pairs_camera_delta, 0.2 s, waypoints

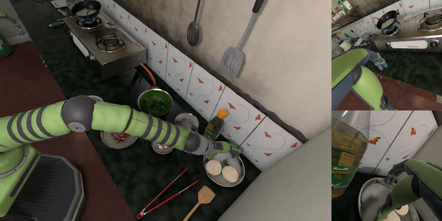R 254 212 804, 28 58 77, 96 -21 -19, 91, tips 15 -12 143, 23 94 144, 6 94 144. L -723 -330 814, -7 62 78, -12 77 -62, 118, tips 15 27 141, 23 -110 144, 6 -110 144. Camera 780, 7 -62 -78

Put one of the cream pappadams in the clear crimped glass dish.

R: position x=-17 y=-2 z=-3 rotation rx=+0.0 ry=+0.0 rz=+0.0 grip=+1 thumb thumb_x=+1 thumb_y=-1 thumb_z=+0 index index_x=+0 index_y=-1 index_z=+0 middle middle_x=+0 middle_y=+0 middle_z=+0 | L: position x=+0 y=+0 z=+0 rotation rx=+0.1 ry=+0.1 rz=+0.0
